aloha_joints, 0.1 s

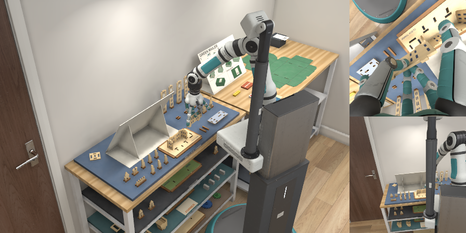R joints -27 8 128 -1 43 10, 418 177 173, 2 -1 -100, 96 29 1, 1, tips 0 -9 146, 90 -29 145, 5 6 147, -6 7 147, -100 -33 140. Torso joints 697. Base. Camera -1073 1237 1461, 69 -43 -58, -54 -84 -1
[-0.464, 0.134, 2.238, -0.017, 0.757, 0.177, 0.01, 0.000, -0.009, 0.146, 0.090, -0.029, 0.145, 0.005, 0.006, 0.147, -0.006, 0.007, 0.147, -0.100, -0.033, 0.140, 0.697, 0.000, 0.000, 0.000]

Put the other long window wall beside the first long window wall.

[-0.587, 0.161, 2.228, -0.008, 0.743, 0.293, 0.19, 0.000, 0.023, 0.119, 0.090, -0.029, 0.145, -0.015, -0.022, 0.118, 0.013, -0.017, 0.124, -0.100, -0.033, 0.140, 0.697, 0.000, 0.000, 0.000]
